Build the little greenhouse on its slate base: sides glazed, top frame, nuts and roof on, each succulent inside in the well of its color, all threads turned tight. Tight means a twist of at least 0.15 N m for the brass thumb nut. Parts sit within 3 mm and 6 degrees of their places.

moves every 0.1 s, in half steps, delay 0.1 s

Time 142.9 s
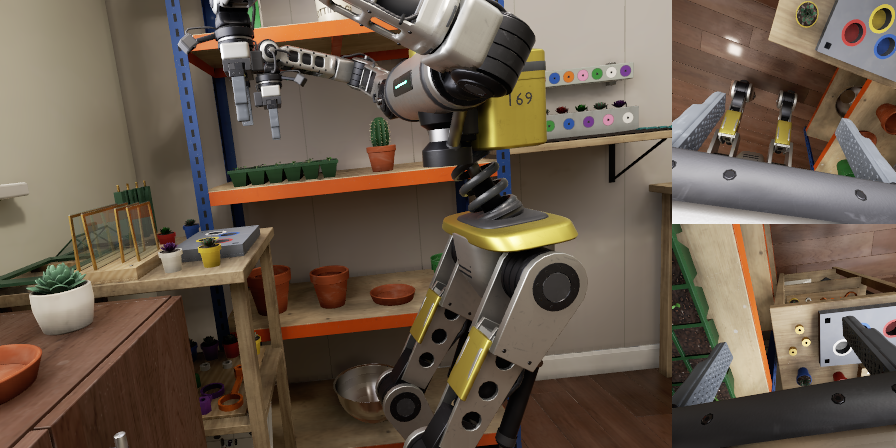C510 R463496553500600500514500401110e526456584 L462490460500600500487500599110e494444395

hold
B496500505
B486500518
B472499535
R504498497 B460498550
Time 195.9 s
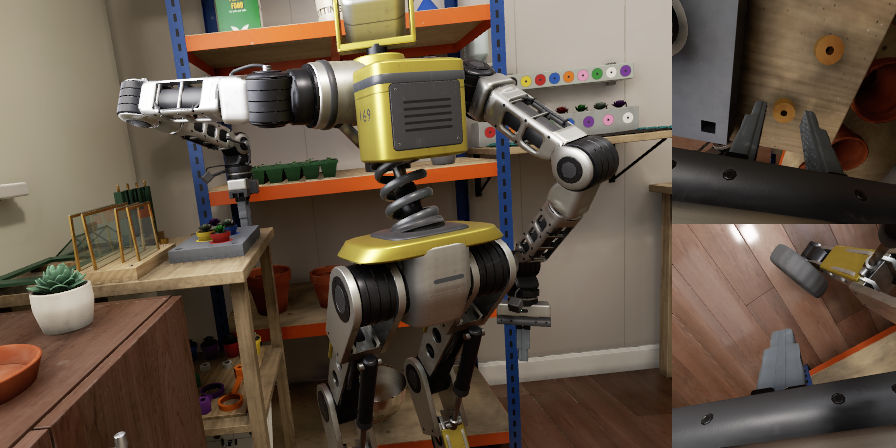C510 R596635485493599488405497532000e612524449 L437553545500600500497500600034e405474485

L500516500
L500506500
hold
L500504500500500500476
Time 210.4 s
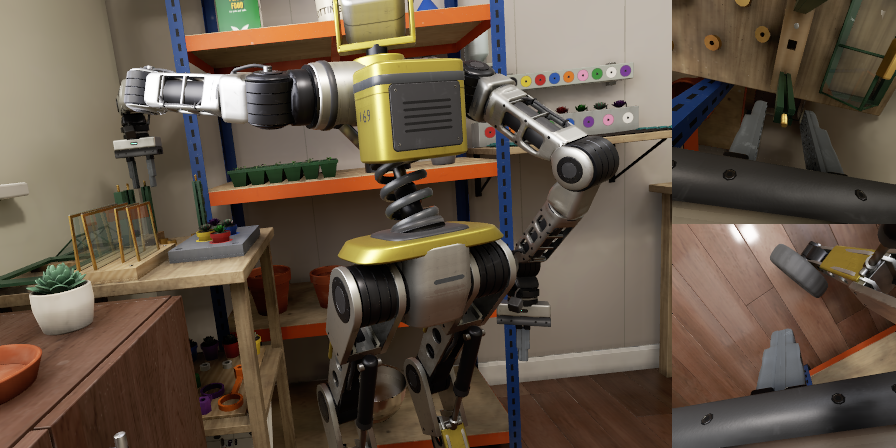C510 R596635485493599488405497532000e612524448 L371519551500600500400500498035e407468489

L500542500
L500524500
hold
hold
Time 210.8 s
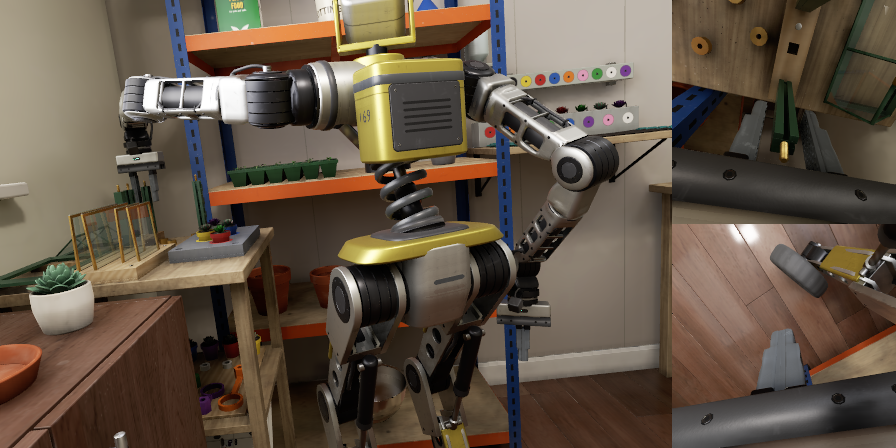C510 R596635485493599488405497532000e612524448 L371529551500600500400500498035e406471488

L500500500500500500473
hold
hold
hold
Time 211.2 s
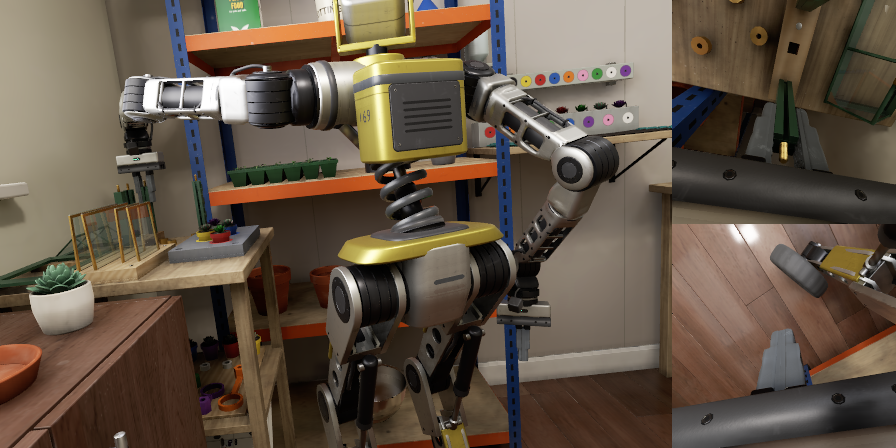C510 R596635485493599488405497532000e612524448 L371529551500600500400500498017e406471488

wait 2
L500474500
L502446498
L508422488
L517414474
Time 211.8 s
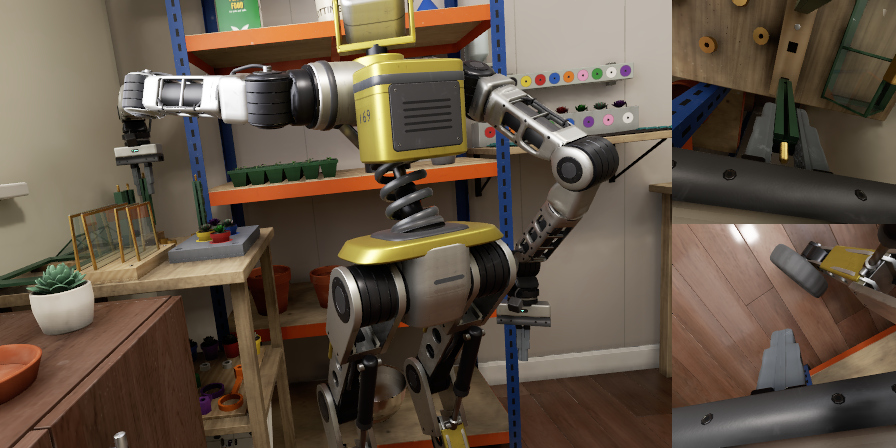C510 R596635485493599488405497532000e612524448 L371522550500600500400500498018e407469488

L531432449
L543458428e477482403
L551482417
L557496414
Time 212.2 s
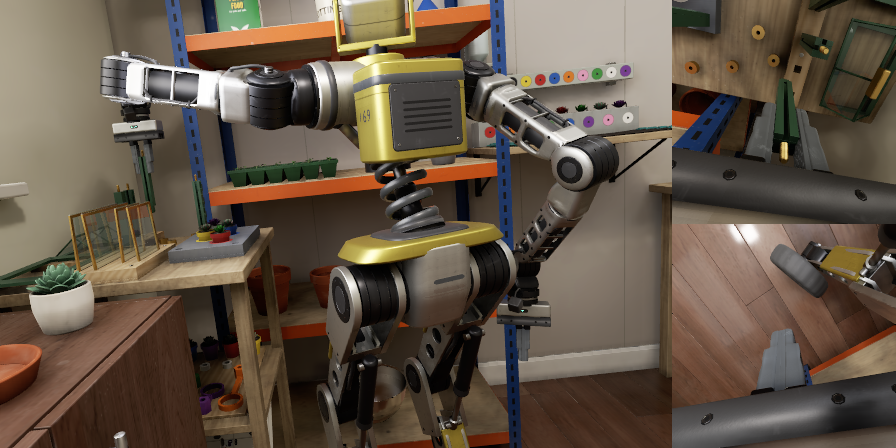C510 R596635485493599488405497532000e612524448 L379509538499600501400499498018e403463474

L561502415
L566500422
L577500434
L588500450
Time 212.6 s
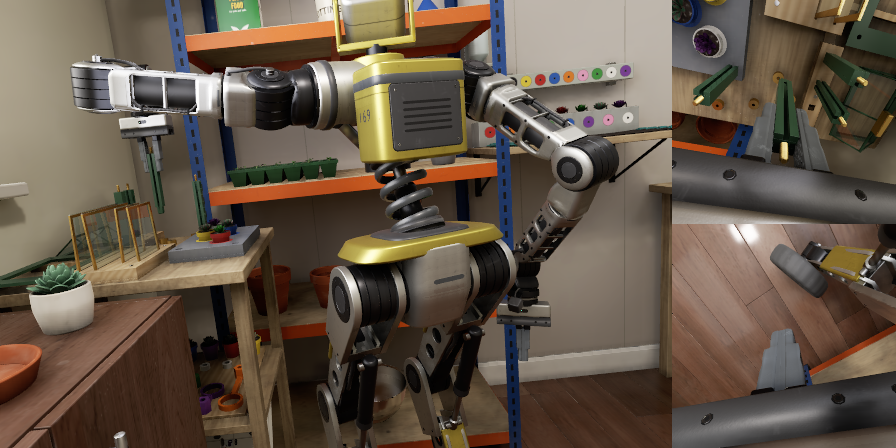C510 R596635485493599488405497532000e612524448 L390509523499600501400499498018e401469452

L596500471
L600500493
L601502515e500474522
L599502530e500462543
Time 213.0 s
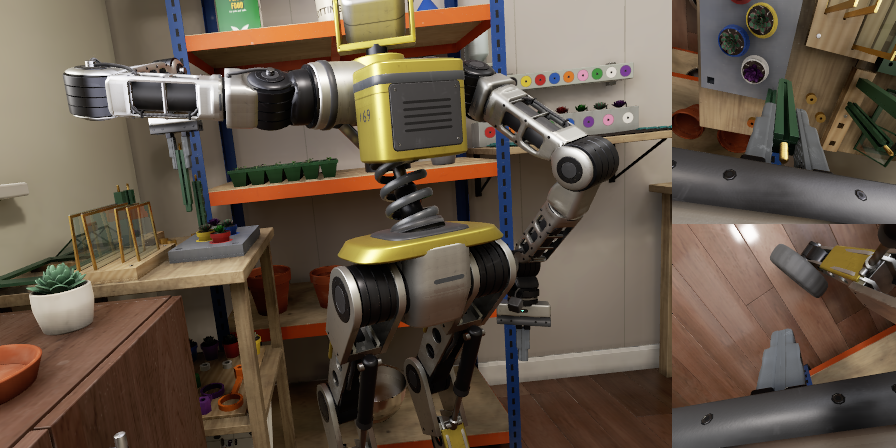C510 R596635485493599488405497532000e612524448 L413509516499600500400499498018e401472446

L597500536
L595502539
L587512538
L576524534
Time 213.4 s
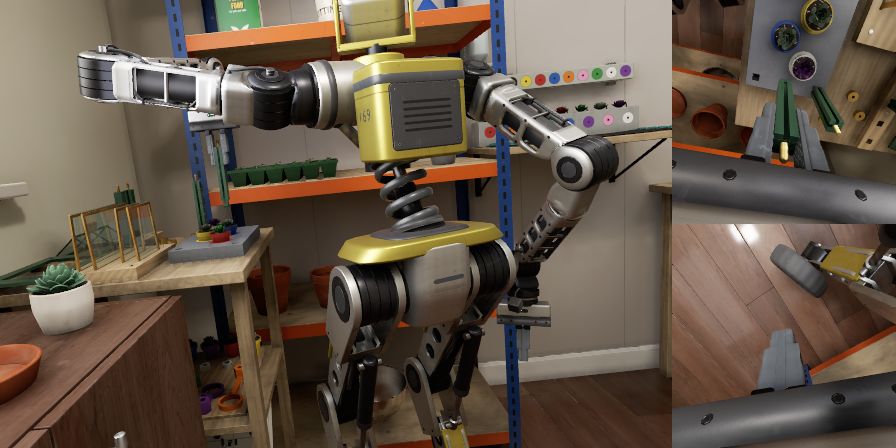C510 R596635485493599488405497532000e612524449 L433509524499600500400499498018e402463458

L551538523
L529546513e503500526
L511546504e500506510
L502540502e499508504
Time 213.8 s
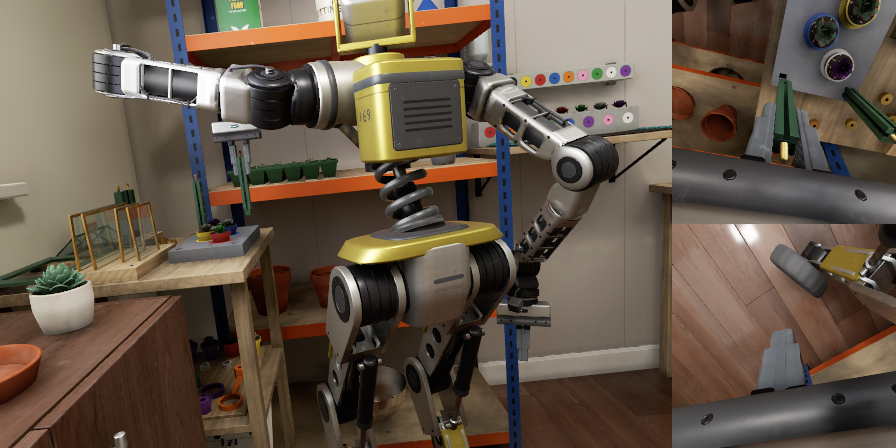C510 R596635485493599488405497532000e612524449 L443518528500600500400500498018e403461468

L500524500
hold
hold
hold
L500508502
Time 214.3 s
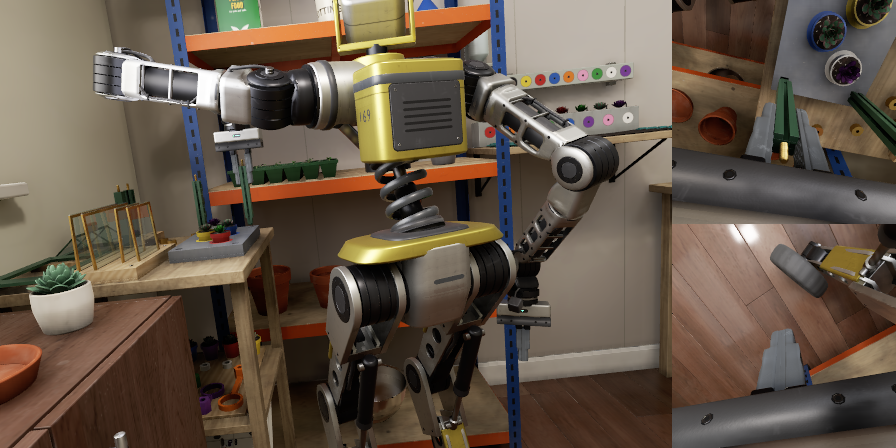C510 R596635485493599488405497532000e612524448 L443522528500600500400500498018e403462468

L500520502
L500530500
L500532500
L500520500
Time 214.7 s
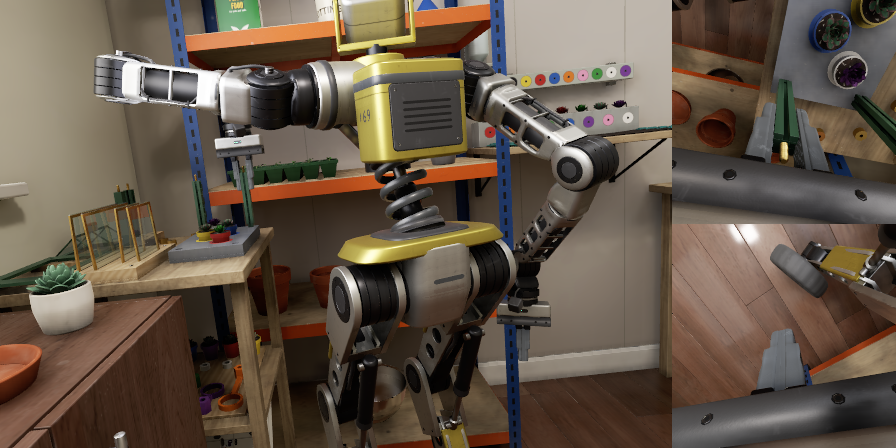C510 R596635485493599488405497532000e612524448 L443527528500600500400500498018e403463469

hold
hold
L500502500500500500514
hold
hold
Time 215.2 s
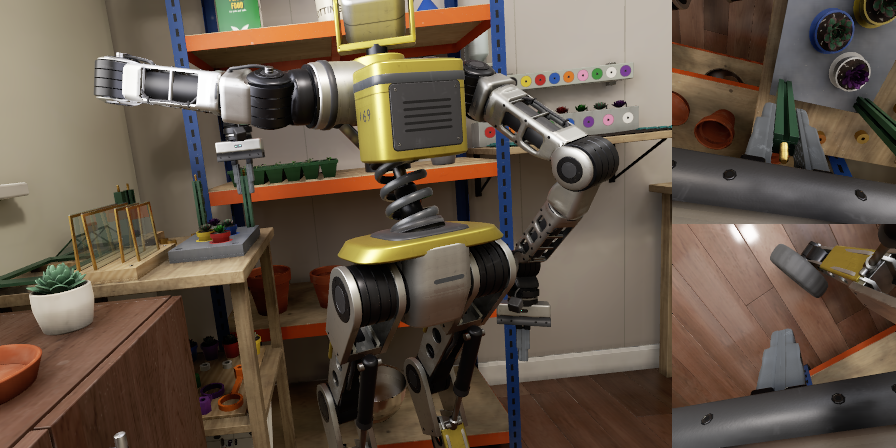C510 R596635485493599488405497532000e612524448 L443528528500600500400500498026e402464470

hold
hold
L500500500
hold
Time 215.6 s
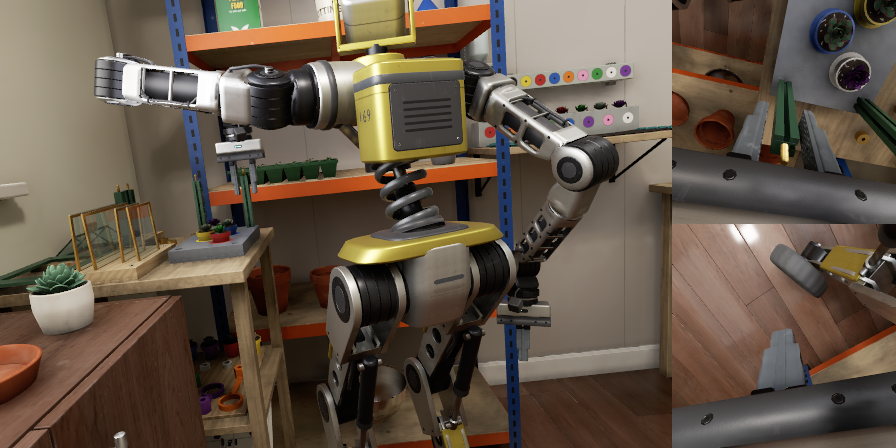C510 R596635485493599488405497532000e612524448 L443529528500600500400500498032e402464470

hold
L500472500
L500440500
L498414498
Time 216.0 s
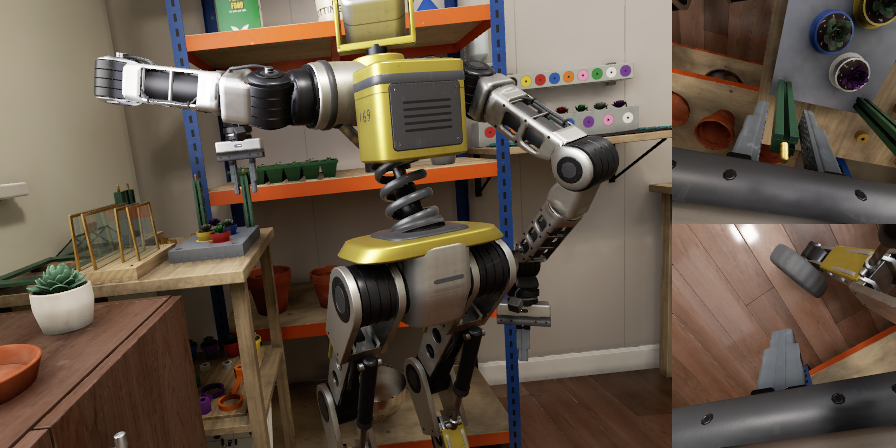C510 R596635485493599488405497532000e612524448 L443526528500600500400500498032e402464469

L487406498
L453428499e501486473
L416460498e494506460
L395484496e492520457
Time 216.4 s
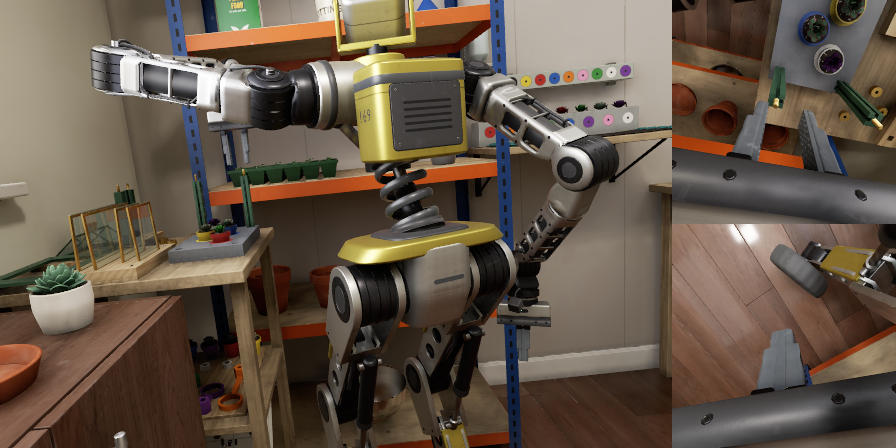C510 R596635485493599488405497532000e612524448 L441510528500600500400500498032e403459465

L391496495500500500503
L391500495
L391500495
L389500495
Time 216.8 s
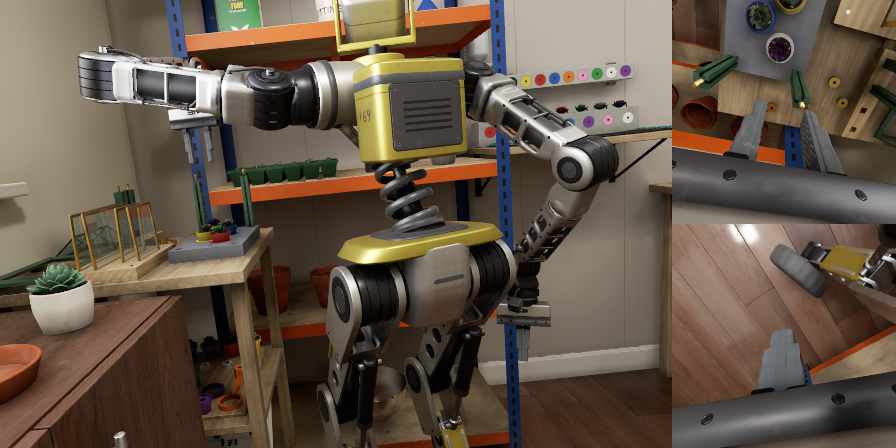C510 R596635485493599488405497532000e612524448 L416506527501600500400501498035e402464457

L389500497
L391500495
L391500497e502494508
L394504498e501492518
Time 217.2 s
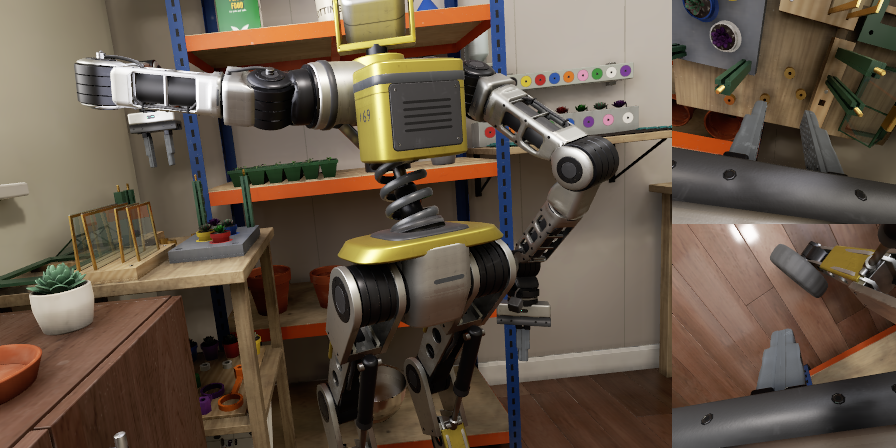C510 R596635485493599488405497532000e612524448 L395506526501600500400501498035e401467456

L404512498e501494524
L436532498
L469544500
L490530502
